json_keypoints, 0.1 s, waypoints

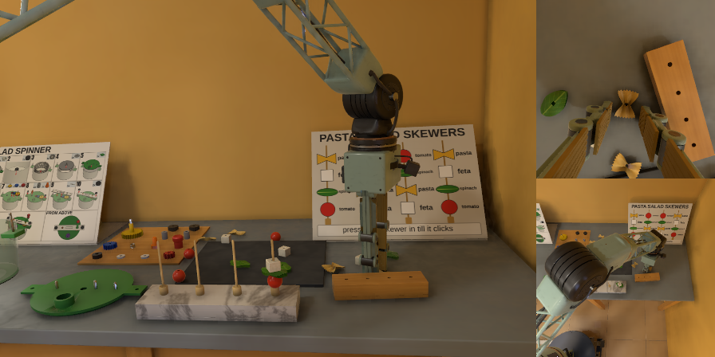R 947 203 26, 0 0 -100, -82 -57 0, 45. Base. Camera 405 -496 404, 40 89 -21, 90 -42 -6
{"arm": {"points": [946.9, 203.1, 146.5, 973.6, 221.9, 26.5, 920.0, 184.4, 26.5]}, "base": [0.0, 0.0, 0.000]}

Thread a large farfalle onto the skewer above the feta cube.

{"arm": {"points": [945.9, 203.5, 146.7, 957.1, 210.4, 26.8, 936.3, 195.9, 26.7]}, "base": [-0.4, 0.3, 0.000]}
